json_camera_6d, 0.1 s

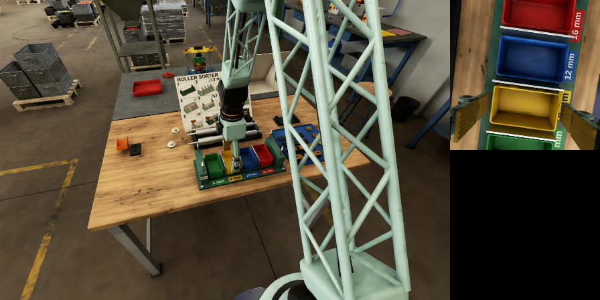R 26 37 913, 0 71 71, 26 68 -68, 124. Base. Head -15 45. Camera 738, 0 -71 -71
{"arm": {"position": [0.026, 0.037, 0.913], "rotation": [0.966, -0.184, 0.183, 0.259, 0.685, -0.681], "gripper": 0.124}, "base": [0.000, 0.000, 0.000], "head": [-0.260, 0.786]}

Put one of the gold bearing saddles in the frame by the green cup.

{"arm": {"position": [0.035, 0.009, 0.887], "rotation": [0.966, -0.184, 0.183, 0.259, 0.684, -0.681], "gripper": 0.084}, "base": [0.000, 0.000, 0.000], "head": [-0.262, 0.785]}
